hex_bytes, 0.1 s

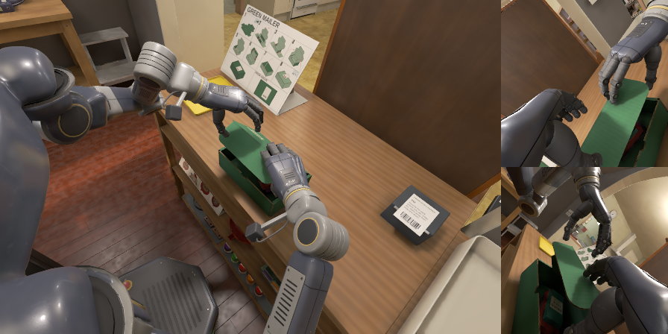R 85 463 361, -3 80 60, -31 -58 75, 85, tips 15 -3 124, 21 96 125, 4 97 125, -12 97 122, -27 98 106. L 6 411 455, 31 95 9, -95 32 -6, 67, tips 15 -6 124, 21 -88 125, 4 -88 125, -12 -88 121, -28 -90 109. Base. Camera 1485, 6 77 63, 100 -7 0

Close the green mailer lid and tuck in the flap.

7FB7FB7FF80080080024E8008008008008008008087EF80880080080080080080084E7D18547587C670F4CA800800800800800800800800800800800800800800800800800800
